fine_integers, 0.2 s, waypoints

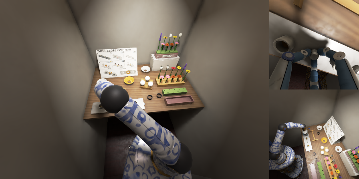R 351 446 40, 1 0 -100, 17 -99 0, 19, tips 0 -17 146, 16 8 145, -15 8 146. Base. Camera 14 164 754, 61 11 -79, 17 -98 0
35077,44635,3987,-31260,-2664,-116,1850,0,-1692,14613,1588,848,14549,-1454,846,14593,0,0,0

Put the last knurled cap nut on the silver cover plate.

35082,44652,4079,-31352,-1291,-117,379,0,-1342,14463,1238,647,14399,-1105,546,14443,3,-15,-1
